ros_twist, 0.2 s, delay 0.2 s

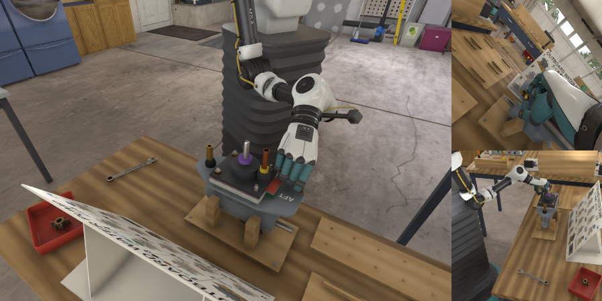R 514 -318 168, 16 -30 -94, 70 -64 32, 10, tips 18 29 106, 17 65 108, 7 43 74, -9 40 66, -21 40 59. Base. Camera 781 -631 562, -70 38 -61, 47 88 1

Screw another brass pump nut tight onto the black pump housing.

twist: {linear: {x: 0.000, y: 0.000, z: 0.000}, angular: {x: 0.00, y: 0.00, z: 0.00}}
gripper: {position: 0.006}
thumb: {thumb_x: 0.001, thumb_y: -0.021, thumb_z: 0.001}
index: {index_x: -0.001, index_y: -0.021, index_z: 0.001}
middle: {middle_x: 0.000, middle_y: 0.000, middle_z: 0.000}
ring: {ring_x: 0.000, ring_y: 0.000, ring_z: 0.000}
little: {little_x: 0.000, little_y: 0.000, little_z: 0.000}
cmd_vel: {linear: {x: 0.000, y: 0.000}, angular: {z: 0.00}}
